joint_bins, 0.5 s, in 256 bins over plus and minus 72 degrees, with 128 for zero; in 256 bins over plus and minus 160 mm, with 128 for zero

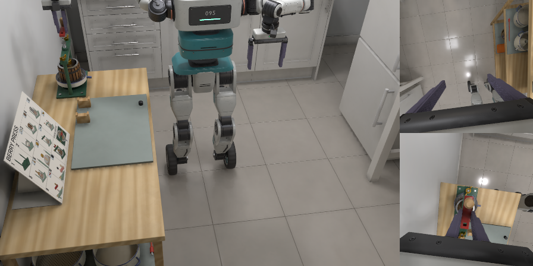R joints 55 142 -70 78 -64 93 123, 4 -713 310, 0 0 -100, 2 100 0, 25. L joints 114 34 -92 83 -71 103 -129, 492 181 335, 0 0 -100, 0 -100 0, 128. Torso joints 383. Base. Camera 2043 -379 1354, -74 13 -66, 16 99 1

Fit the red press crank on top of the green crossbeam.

129 128 127 129 128 127 128 21 128 128 128 128 128 128 128 255 128 128 128 128
